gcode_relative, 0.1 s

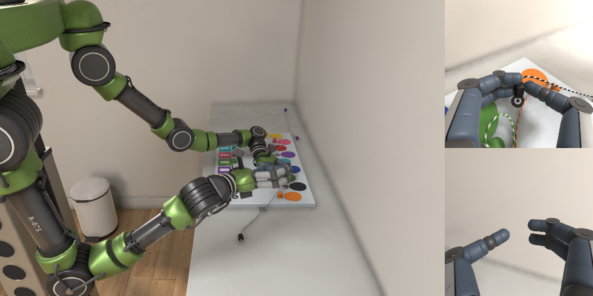R 630 -39 1178, 98 12 18, 4 -93 36, 25, tips 0 -21 130, 12 21 131, -12 21 130. L 703 284 917, 72 -61 -34, -66 -74 -8, 7, tips 0 15 129, 12 -4 130, -12 -13 130. Base. Camera 489 -714 1629, -3 87 -50, 100 2 -3

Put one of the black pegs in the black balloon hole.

T1 G91 G1 X0.0 Y0.0 Z0.0 A0.0 B0.0 C0.0 S25.4
T2 G91 G1 X0.6 Y0.0 Z-3.2 A-0.3 B0.2 C0.3 S0.0
